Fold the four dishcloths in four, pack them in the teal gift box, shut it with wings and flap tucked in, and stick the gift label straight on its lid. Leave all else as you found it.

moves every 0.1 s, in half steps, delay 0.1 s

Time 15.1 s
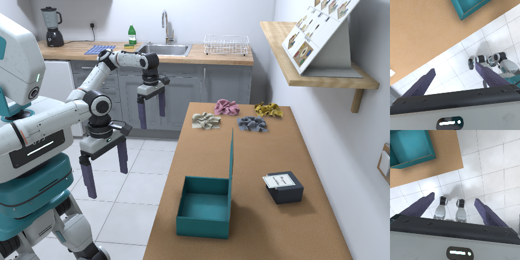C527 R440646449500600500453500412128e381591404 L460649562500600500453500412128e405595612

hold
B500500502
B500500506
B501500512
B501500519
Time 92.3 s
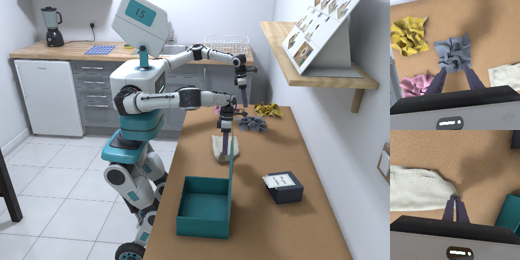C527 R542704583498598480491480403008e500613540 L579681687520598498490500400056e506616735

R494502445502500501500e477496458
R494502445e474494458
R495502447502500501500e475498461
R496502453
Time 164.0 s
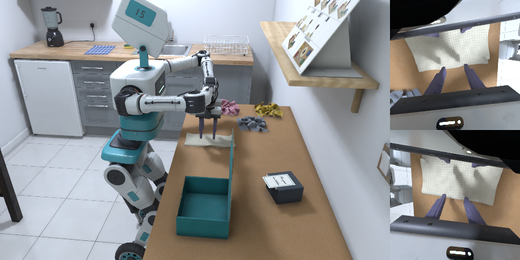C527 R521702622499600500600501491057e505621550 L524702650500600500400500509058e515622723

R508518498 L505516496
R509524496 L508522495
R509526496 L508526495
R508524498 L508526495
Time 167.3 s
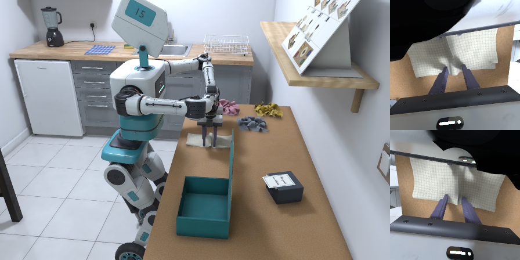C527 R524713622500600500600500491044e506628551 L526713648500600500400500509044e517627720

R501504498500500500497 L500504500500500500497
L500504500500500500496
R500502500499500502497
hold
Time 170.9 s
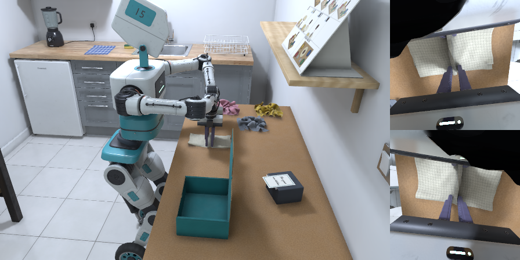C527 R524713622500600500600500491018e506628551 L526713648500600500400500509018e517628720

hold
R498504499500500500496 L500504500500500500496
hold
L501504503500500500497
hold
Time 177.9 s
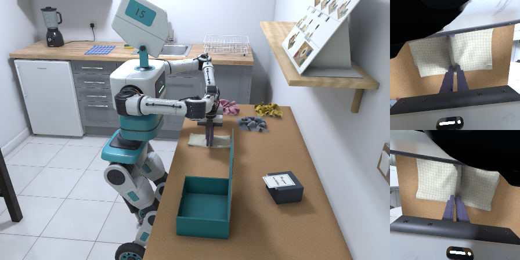C527 R524713622500600501600500490008e506628551 L526713648500600500400500509010e517628720

R498482499 L499482502
R500472500 L502472501
R501464498 L500464500
R500458500499500502495 L500458500
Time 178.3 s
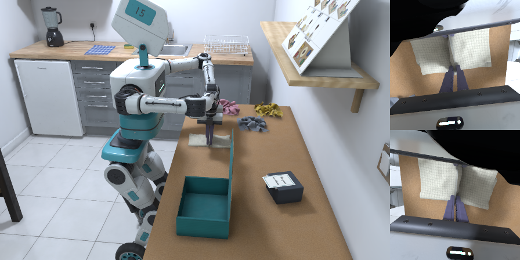C527 R524710622500600500600500491006e506625551 L526710649500600500400500509010e516625721

R500458500 L500458500
R500462500 L500460500
R500466500 L502464501
R500472500 L500472500
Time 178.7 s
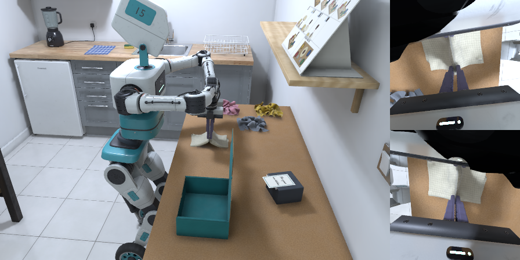C527 R524701622499600500600501491004e505621550 L526701648500600500400500510010e516621722

R500480500 L500480500
R498490499
hold
R501500498
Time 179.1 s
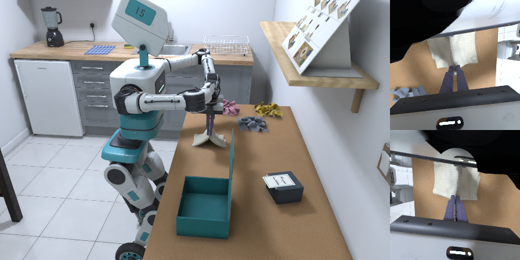C527 R524696622499600500600501491004e505619550 L526696648500600500400500510010e515619722

L500500500
hold
R500500500
R500494500 L500494500
R498482499 L500482500
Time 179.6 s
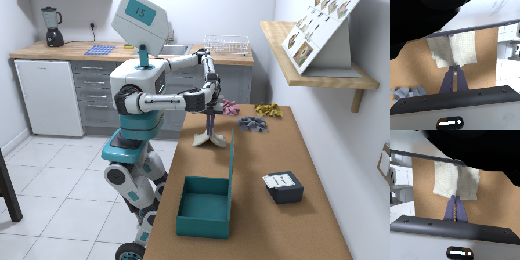C527 R524696622499600500600501491004e505619550 L526696648500600500400500509010e515619722

R497470501e494474499 L499470502
R497462501e494472501 L497460501e493478503
R497454501 L497454501e493472503
R498446499 L497446501e493470500
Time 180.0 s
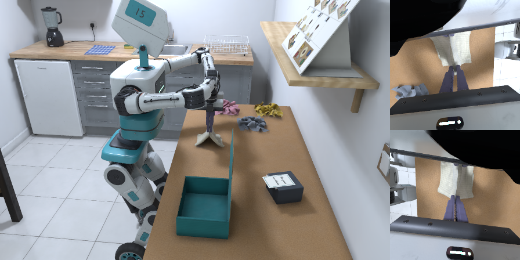C527 R523690622499600500600501491004e504615550 L526690649500600500400500509010e514617722

R496442500 L497442501e493472500
R496440500 L497440501e493474500
R496438500 L494440501e493474500
R496438500 L494440501e491472499
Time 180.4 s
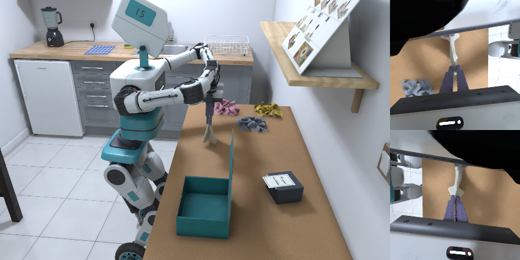C527 R523678622500600500600500490004e502609550 L525678649500600500400500509010e513610723

R496440500 L497440501e492472498
R496446500 L497444501e492474498
R496450500 L496450502
R497456498 L497456501
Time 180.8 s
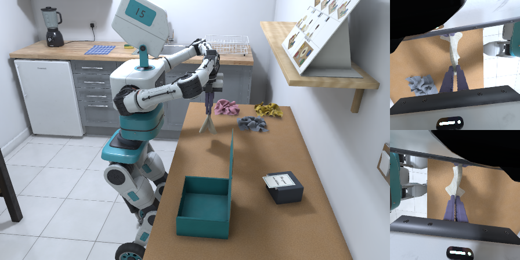C527 R522665622499600500600501491004e500603550 L524665649500600500400500510010e511604722

R498464499 L499464502
R498474499 L499474502
R498484499 L499484502
R498494499498500499500
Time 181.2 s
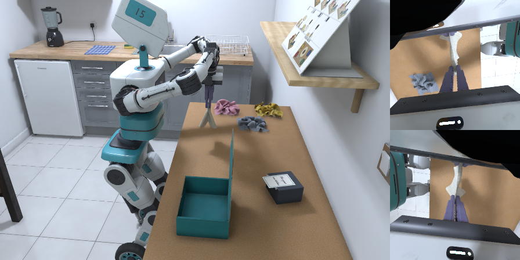C527 R521656622499600500600501491004e499600551 L524657649500600500400500509010e510601722

R501500498
hold
hold
hold
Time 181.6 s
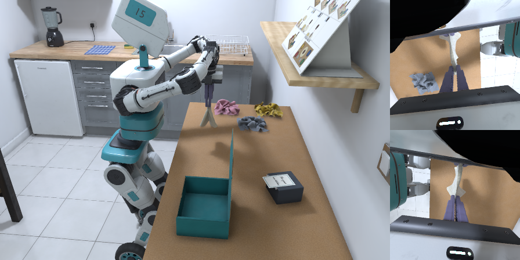C527 R521656622500600500600500491004e499599551 L524656649500600500400500510010e510601722

hold
hold
hold
hold
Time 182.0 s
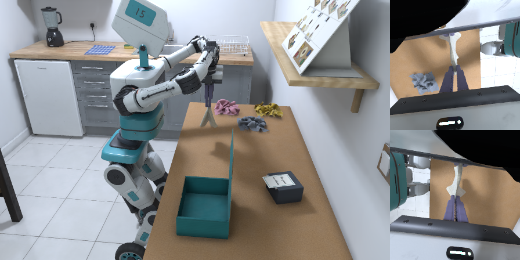C527 R521656622500600500600500491004e499599551 L524656649500600500400500510010e510601721

hold
hold
hold
hold
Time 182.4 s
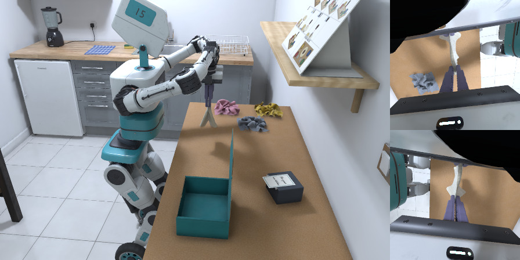C527 R521656622500600500600500491004e499599551 L524656649500600500400500510010e510601721

hold
hold
B500500498
B499500493
B497500485
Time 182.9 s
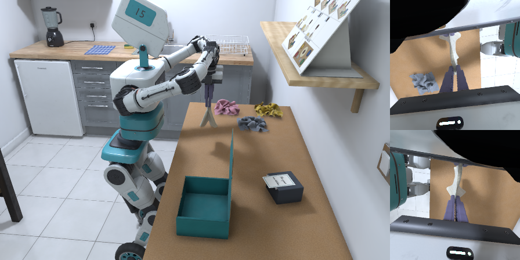C527 R521656622500600500600500490004e499599551 L524656648500600500401500510010e510601721

L500500500 B495500477
B494500470
B493500463
L500500500 B492500457
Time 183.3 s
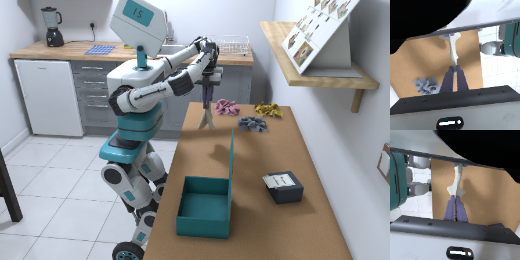C527 R518656615500600500598500483004e492599547 L523656641500600500402500518010e514601716

R499500497 B491501450
B489501444
L500500500 B488501439
B488501435
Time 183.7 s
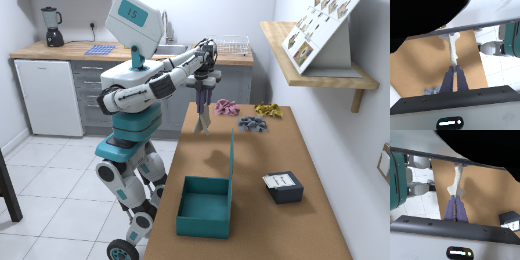C527 R510656601500600500594500467004e474599538 L519656626500600500406500533010e522601702

B487501430
B486501426
R498500499 L498500499 B486501423
B485501421
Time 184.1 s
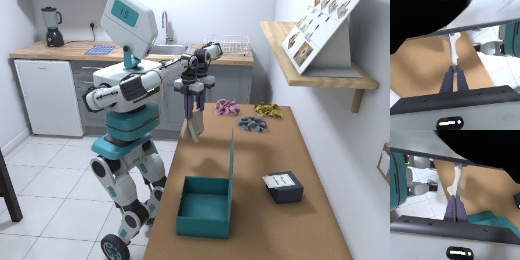C527 R495656585500600500585500448004e448599532 L510656608500600500415500553010e529601682

B485501419
B485501417
B485501417
R498500499 B484501418
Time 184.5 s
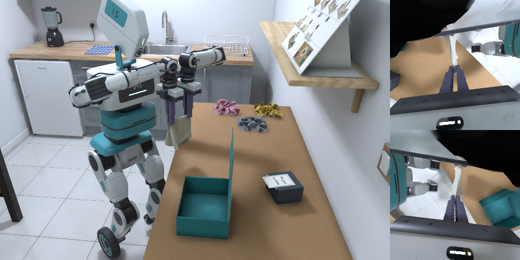C527 R475656570500600500569500428004e416599531 L494656589500600500431500572010e532601656

B484501419
B485501420
B486501422
B486501426
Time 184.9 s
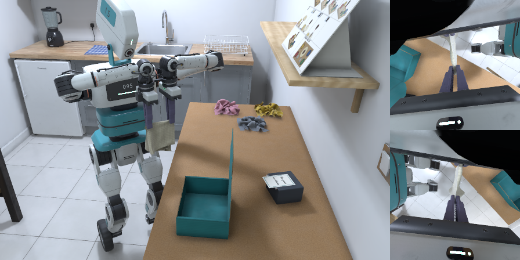C527 R452656562500600500550500413004e385599538 L475656575501600500451500587010e528601631

L502500501 B487501430
B488501434
B488501438
R500500500 B489500443
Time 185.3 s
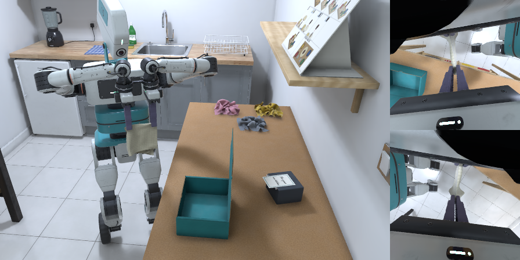C527 R431656559500600500530500405004e360599550 L457656567501600500470500595010e520601610

B491500449
R500500500 B492500456
L503500499 B493501462
B494501469
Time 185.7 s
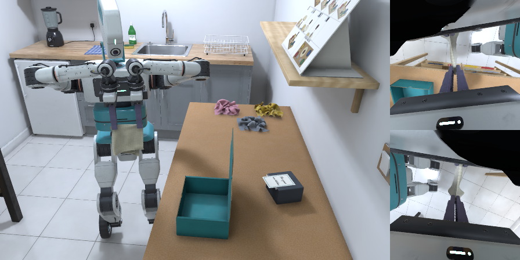C527 R416656560500600500516500401004e343599562 L443656564501600500485500599010e511601596

R502500501 B495500476
L503500499 B497500484
R501500498 L504500500 B498500491
B502500497
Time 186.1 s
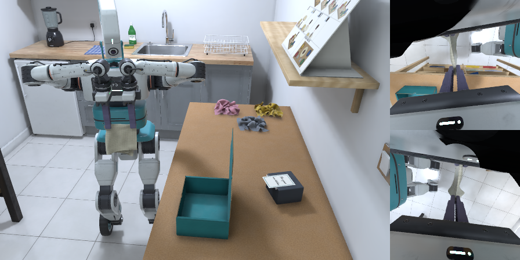C527 R410656561500600500509500400004e337599569 L437656563501600500491500600010e506601590

R500500500 L502500501 B512500500
B527500500
L500504496502500501500 B541500499
B551500499
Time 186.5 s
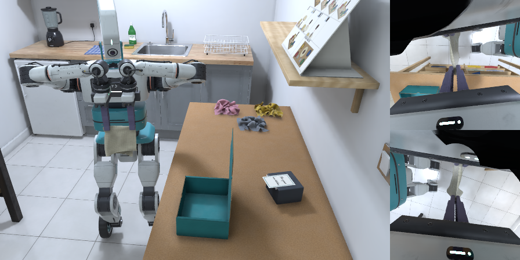C527 R410656554500600500509500400004e337599565 L437655556500600499491501600010e506601585

B557500499
B559500499
B558500499
B553500499
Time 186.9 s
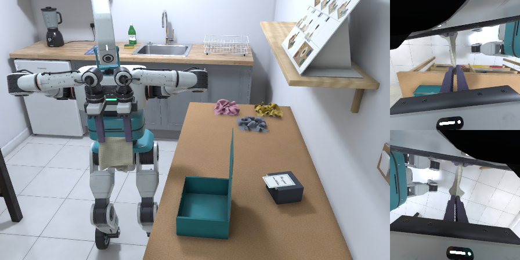C527 R411656528500600500508500400004e338599541 L438656530500600500492500600010e508601560

B544500500
B531500500
B517500500
B505500502
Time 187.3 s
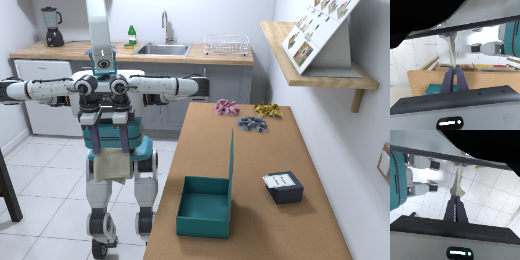C527 R412656510500600501508501400004e339599521 L439656512500600500492499600010e509601540

B500500509
B501500520
L503500499 B504500532
B507500542
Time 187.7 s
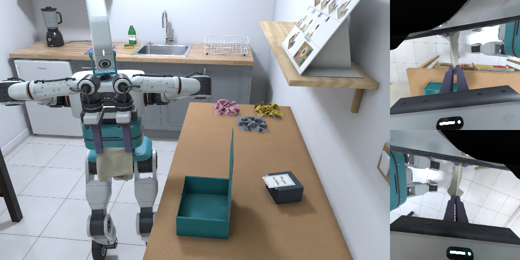C527 R416656510500600500512500401004e341599517 L443656514500600500488500599010e511601542

R502500501 B508500551
R502500501 B509500559
L503500502 B510500567
B510501572
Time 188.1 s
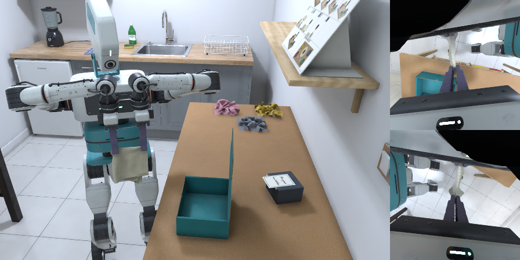C527 R432656510500600500528500404004e356599506 L458656518500600500472500596010e519601555

B511501575
B511501577
B511501578
R500500500 B510501576
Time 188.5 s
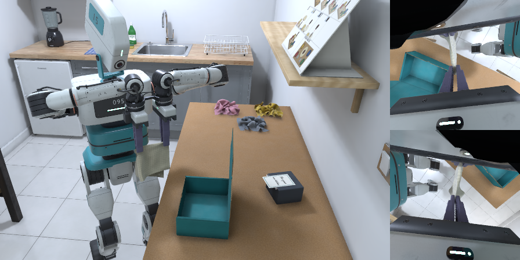C527 R455656514500600500550500413004e381599493 L478656528500600500450500587010e529601578

B510500573
B510500568
B509501562
R498500499 B508501555
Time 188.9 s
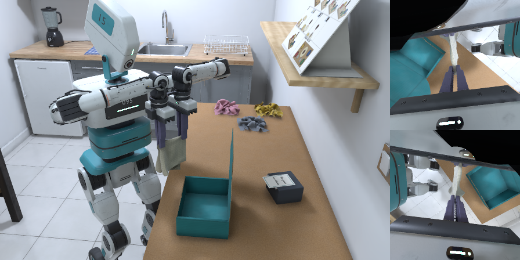C527 R474656523500600500567500426004e408599486 L494656541500600500433500574010e533601602

B506500546
B505500535
L498500499 B503500525
R499500497 B502500514
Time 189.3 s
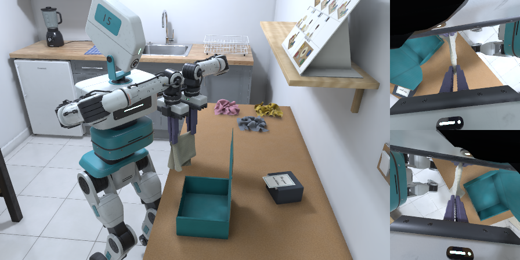C527 R485656530500600500576500435004e425599485 L502656551500600500424500565010e532601618

L501500498
R497500498
L500500500
hold
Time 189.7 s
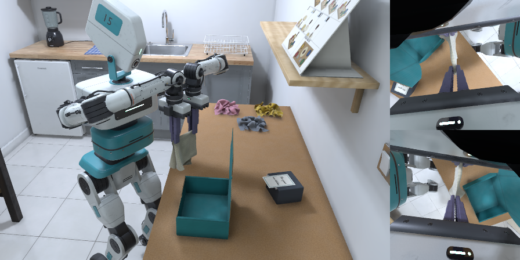C527 R486656531500600500577500437004e428599484 L503656552500600500423500563010e532601620

hold
hold
R500500500 L500500500
hold
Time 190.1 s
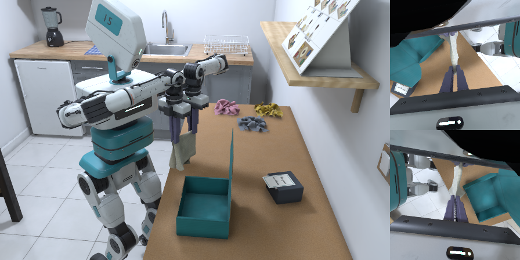C527 R486656531500600500577500437004e428599484 L503656552500600500423500563010e532601620

hold
hold
hold
hold
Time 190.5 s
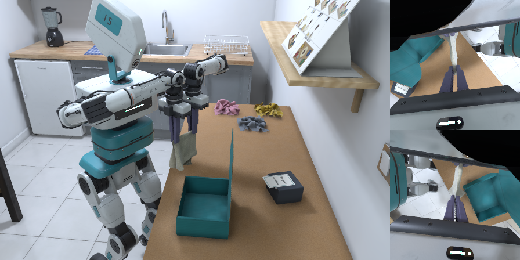C527 R486656531500600500577500437004e428599484 L503656552500600500423500563010e532601620

hold
hold
hold
hold
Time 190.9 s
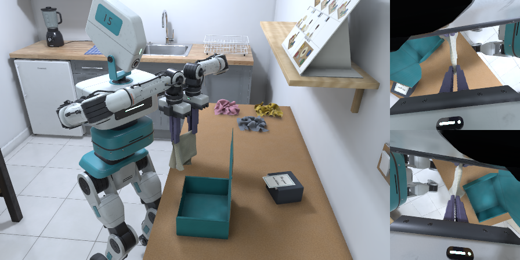C527 R486656531500600500577500437004e428599484 L503656552500600500423500563010e532601620

hold
hold
hold
hold
hold
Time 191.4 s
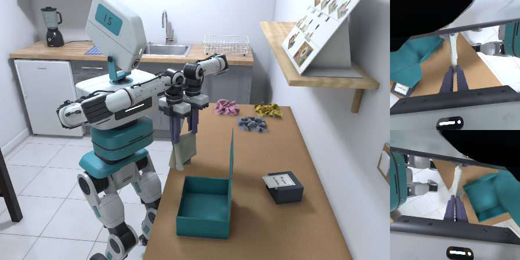C527 R486656531500600500577500437004e428599484 L503656552500600500423500563010e532601620

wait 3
R495500485500494500500 L492500490500494500500
R490502470500490500500 L480502479500490500500
R485504460500486500500 L472502469500486500500
R483504455500482500500 L470504465500482500500
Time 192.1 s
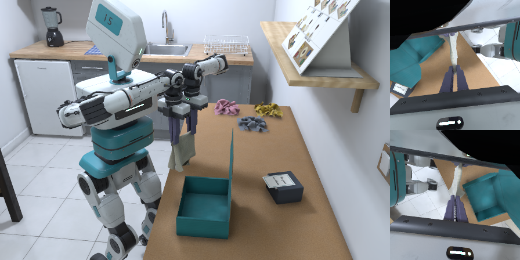C527 R485656528500600500580500440004e426600482 L501656550500600500420500560010e531601617

R484506450500478500500 L467506461500478500500
R484508446500476500500 L465508457500476500500
R482508445500476500500 L464508455500476500500e478488451
R482508445499476502500 L463510454500478500500e475486452
